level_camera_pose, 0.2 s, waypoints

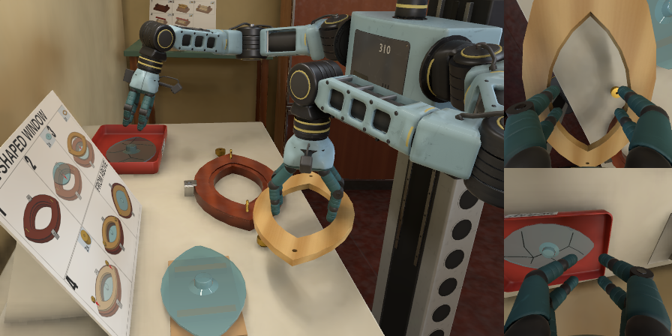R -288 372 1122, -27 95 -17, 7 -16 -98, 28, tips 18 -22 131, 19 23 131, -19 22 131, -19 -23 131. L 104 385 715, 0 100 -1, -98 0 20, 80, tips 19 49 132, 19 -47 132, -19 -47 132, -19 49 131. Base. Camera 493, 1 40 92, 100 -3 0
R428593530473595483507484402028t500500500i500500500m500500500r500500500 L526596429500600499402500520080t500500500i500500500m500500500r500500500 B500500500

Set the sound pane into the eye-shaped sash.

R436592514462588472508473404028i500501501m500501501 L526596429500600500402500520112t502534487i500454480m500455480r500544480
